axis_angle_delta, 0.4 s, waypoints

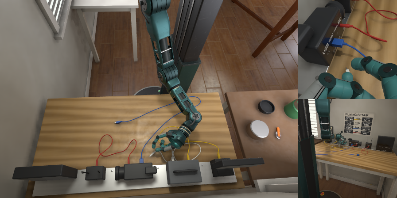R 152 492 84, 84 16 -52, -17 -83 -53, 24, tips 0 29 103, 14 8 152, -14 8 152. Base. Camera 255 649 967, -12 -44 -89, -98 20 3

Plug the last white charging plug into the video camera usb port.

position: -1.2 -1.3 -0.5; rotation: 0.62 0.61 -0.49 29.5; gripper: 2.4; thumb: 0.0 0.0 0.2; index: 0.0 0.0 -0.1; middle: 0.0 0.0 0.0
base: 0.0 0.0 0.0
